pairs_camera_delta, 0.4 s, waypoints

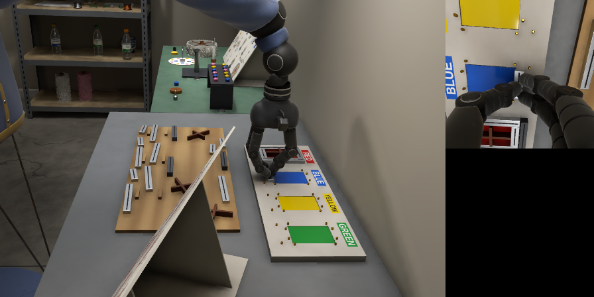R 112 44 1113, -5 90 43, -100 -1 -8, 0, tips 0 -9 176, 15 8 178, -15 8 178. Base. Camera 561, 4 -90 -43

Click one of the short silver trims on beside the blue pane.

position x=+0 y=-4 z=-1 rotation rx=+0.1 ry=-0.1 rz=-0.1 thumb thumb_x=+0 thumb_y=-6 thumb_z=+0 index index_x=+0 index_y=+5 index_z=-1 middle middle_x=+0 middle_y=+5 middle_z=-1 | base forward=+0 left=+0 turn_left=+0.0
